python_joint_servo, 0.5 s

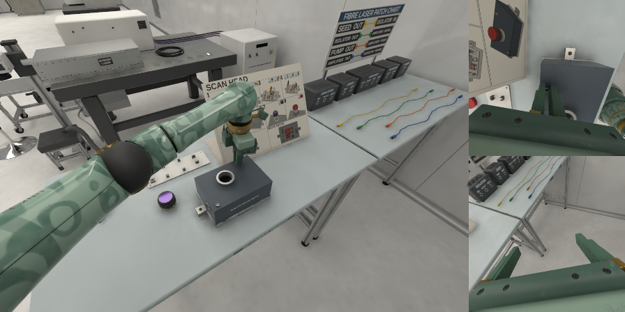R joints 77 106 -85 119 58 -46 -110, 431 -566 187, 72 -26 -65, -34 -94 0, 110. L joints 78 -1 -64 52 99 -120 -157, 581 24 100, 2 1 -100, -90 -44 -3, 9. Torso joints 351. Base. Camera 143 5 532, 72 5 -69, 7 -100 0
right.servo_j([1.342, 1.856, -1.476, 2.085, 1.017, -0.799, -1.927])
right.gripper.move(0.110)
left.servo_j([1.355, -0.012, -1.113, 0.907, 1.720, -2.099, -2.743])
left.gripper.move(0.009)
torso.move(0.351)
base.move(0.000, 0.000, 0.000)

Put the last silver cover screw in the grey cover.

left.servo_j([1.359, -0.012, -1.110, 0.906, 1.727, -2.107, -2.739])
left.gripper.move(0.000)
